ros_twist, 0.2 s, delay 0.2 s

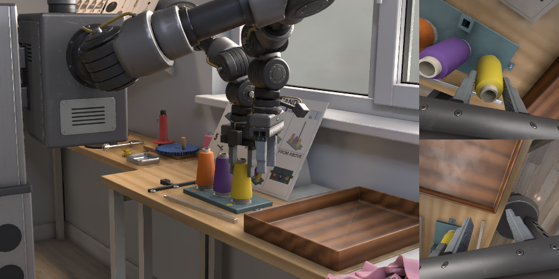R 432 -259 167, 0 0 -100, -79 -62 0, 60. L 495 -58 100, 0 0 -100, 38 -92 0, 45. Base. Camera -324 -1345 482, 48 86 -19, 87 -49 1

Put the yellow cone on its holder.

right_twist: {linear: {x: 0.000, y: 0.000, z: 0.000}, angular: {x: 0.00, y: 0.00, z: 0.00}}
right_gripper: {position: 0.060}
left_twist: {linear: {x: 0.000, y: 0.000, z: 0.000}, angular: {x: 0.00, y: 0.00, z: 0.00}}
left_gripper: {position: 0.062}
cmd_vel: {linear: {x: 0.000, y: 0.000}, angular: {z: 0.00}}
